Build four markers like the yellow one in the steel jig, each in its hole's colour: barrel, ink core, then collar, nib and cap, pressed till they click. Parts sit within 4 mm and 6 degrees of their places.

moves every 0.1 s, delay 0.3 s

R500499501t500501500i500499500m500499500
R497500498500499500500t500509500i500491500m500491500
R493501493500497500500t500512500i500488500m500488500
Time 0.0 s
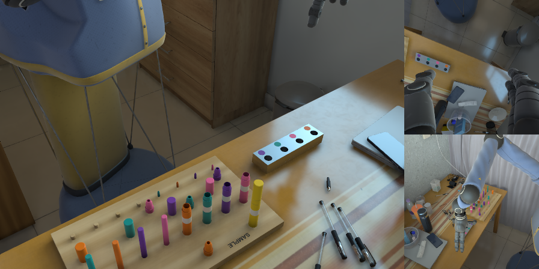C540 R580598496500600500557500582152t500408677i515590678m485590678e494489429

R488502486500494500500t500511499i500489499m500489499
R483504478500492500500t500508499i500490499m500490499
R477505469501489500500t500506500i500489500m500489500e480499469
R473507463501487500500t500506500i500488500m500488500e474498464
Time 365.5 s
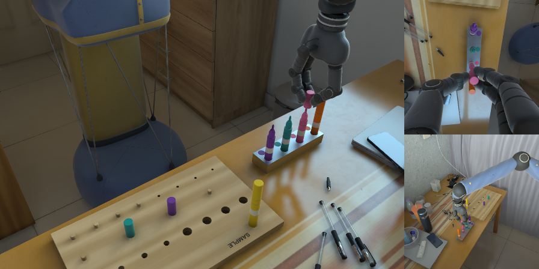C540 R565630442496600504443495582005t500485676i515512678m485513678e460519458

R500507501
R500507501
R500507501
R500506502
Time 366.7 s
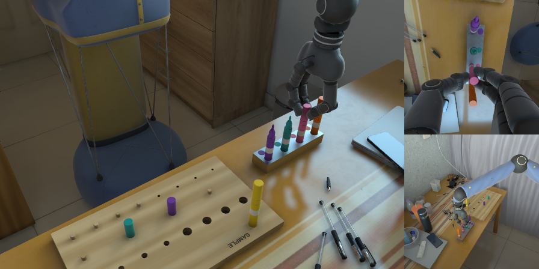C540 R565640442496600504443494582005t500485676i515512678m485513677e461524456

R500510501t500517493i500487495m500486495
Rt500519492i500484494m500484494
R499509502t500521490i500483493m500483493
R499509502
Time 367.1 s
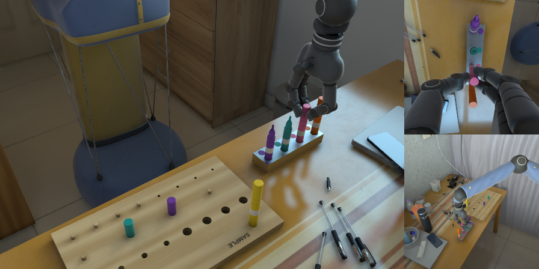C540 R565641442497600504443495582004t500486675i515512677m485513677e461525455

hold
hold
R499505502
R499503502t500516493i500487495m500487495
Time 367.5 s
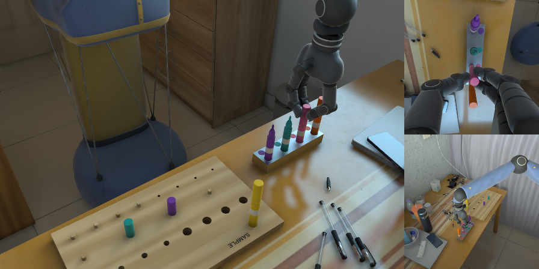C540 R565641442497600504443495582003t500487674i515512677m485513677e461526455

R500501502t500506498i500495499m500495499
R500499502t500499500i500501500m500501500
R499499502t500498500i500502500m500502500
Rt500497499i500503499m500503499
Rt500497500i500504500m500504500
Rt500490501i500512501m500510501
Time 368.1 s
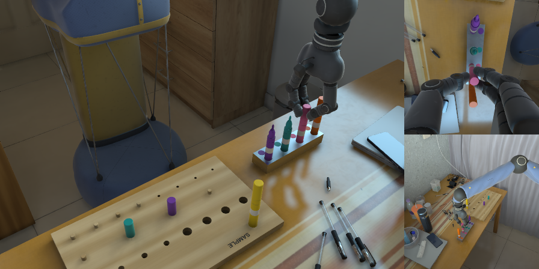C540 R565640442496600504443494582006t500485675i515513678m485514678e461525455

Rt500490502i500512501m500510501
Rt500494501i500508500m500506500
R500498501t500498501i500502500m500502500
R500495501t500499500
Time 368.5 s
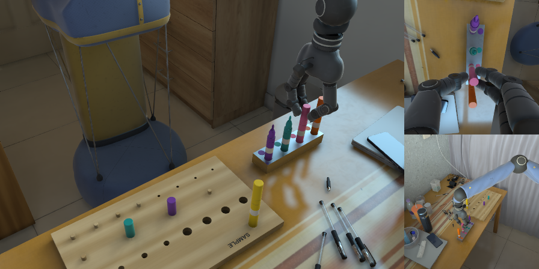C540 R564641442496600504443494582017t500480675i515518677m485519677e460525455

R500490501
R500481501e503489508
R499473500t500503500i500497500m500497500e501484509
R490472495t500507498i500495499m500495499e493486501
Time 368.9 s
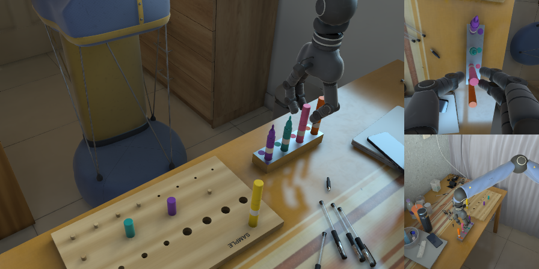C540 R564640442496600504443495582030t500474676i515526678m485525678e460525455

R479478487t500502500i500498500m500498500
R467487477t500507498i500494498m500494498
R460494472t500515495i500488496m500488496
R456499469t500502500i500498500m500498500
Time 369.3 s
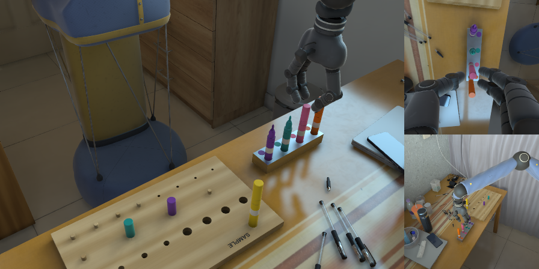C540 R563631441496600504443495582025t500476676i515523678m485523678e458518457

R455501469t500492503i500505502m500505502
R455503469i500508503e466498480
R456504469
R456505470
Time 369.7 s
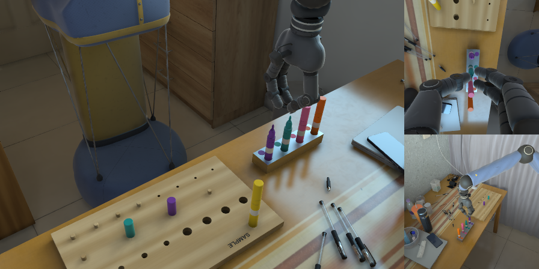C540 R547628429497600504443495582006t500487673i515515675m485515675e443514447

R455507470
R455507469
R456507469e469502487
R456507469
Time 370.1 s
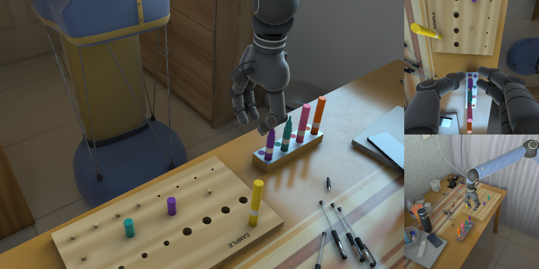C540 R527630415497600504443495582024t500476677i515522678m485522678e426513439

R456507470
R456508469
R456508469
R456509470
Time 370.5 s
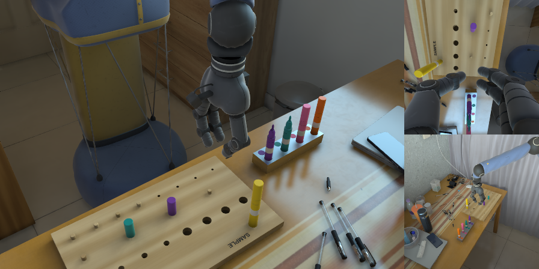C540 R508633401497600504443495582024t500476677i515522678m485522678e410513432

R457510470e470518487
R457512471e471521487
R458515471e475517490
R463515475
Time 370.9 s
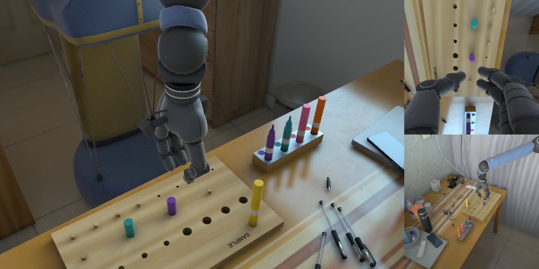C540 R489638387497600504443495582024t500476677i515522678m485522678e395515428

R470515480
R481515487
R490514493
R497510499
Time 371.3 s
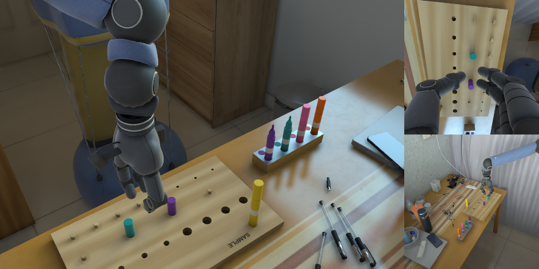C540 R471644375497600505443494582024t500476677i515522678m485522678e382522423

R499505501e501512496
Re499512496
R500500501e499513496
Re501510497
